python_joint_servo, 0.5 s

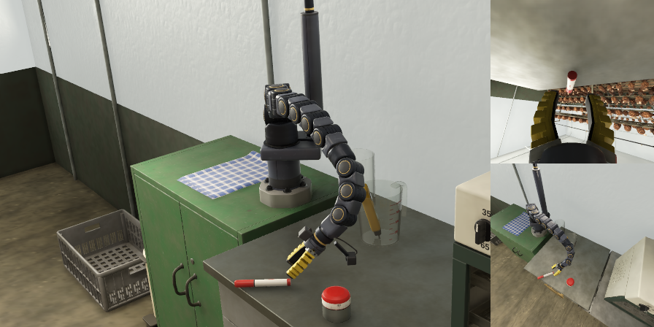R joints -8 29 -15 9 -36 29 132, 502 87 57, 8 -70 -71, 99 11 0, 42. Camera 1833 299 856, -91 -21 -37, -19 98 -9
arm.servo_j([-0.134, 0.498, -0.258, 0.153, -0.620, 0.501, 2.304])
arm.gripper.move(0.042)

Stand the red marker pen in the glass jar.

arm.servo_j([-0.118, 0.529, -0.245, 0.148, -0.685, 0.482, 2.335])
arm.gripper.move(0.041)
